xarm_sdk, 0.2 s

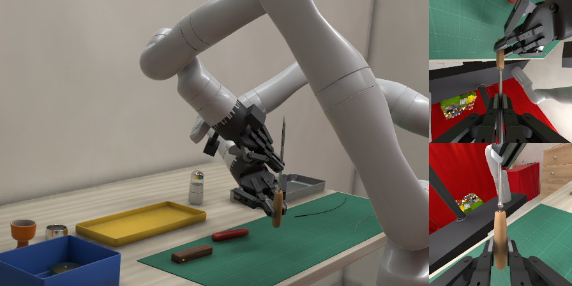R 419 21 97, -76 51 -40, 63 74 -25, 18. L 400 94 211, -55 -53 -64, 26 -84 47, 5. Camera -153 1389 501, 46 -87 -18, -87 -48 7
right.set_servo_cartesian([419.1, 21.2, 96.6, -148.0, -62.1, 110.7])
right.set_gripper_position(183)
left.set_servo_cartesian([399.6, 94.2, 211.1, 143.8, 37.0, -6.7])
left.set_gripper_position(49)

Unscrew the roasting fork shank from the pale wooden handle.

right.set_servo_cartesian([419.0, 21.6, 97.6, -148.2, -62.2, 111.3])
right.set_gripper_position(0)
left.set_servo_cartesian([397.9, 100.5, 208.5, 138.7, 47.1, 10.5])
left.set_gripper_position(0)
